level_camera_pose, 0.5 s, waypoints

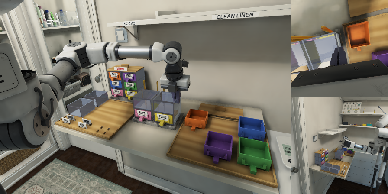R 112 333 669, 11 97 23, 90 0 -44, 3. Base. Camera 456, -3 42 91, 100 8 0
R528583417511597523590500456003 B500500500

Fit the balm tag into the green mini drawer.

R528582417511597523590501456014
